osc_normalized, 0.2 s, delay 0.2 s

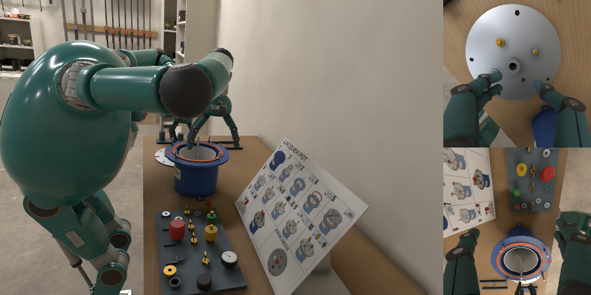R 385 -218 265, 1 0 -100, -100 -3 -1, 126, tips 0 -73 146, 12 72 147, -12 72 147. L 349 252 95, 0 0 -100, 88 -48 0, 51, tips 0 36 145, 12 -33 147, -12 -33 147. Base. Camera 198 -978 561, 25 90 -37, 97 -23 9

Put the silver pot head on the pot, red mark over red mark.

[0.000, 0.000, 0.000, 0.000, 0.000, 0.000, -1.00, 0.000, 0.000, 0.000, 0.000, 0.000, 0.000, 0.000, 0.000, 0.000, 0.003, 0.001, -0.008, 0.000, 0.000, 0.000, 0.18, 0.000, 0.000, 0.000, 0.000, 0.000, 0.000, 0.000, 0.000, 0.000, 0.000, 0.000, 0.000]
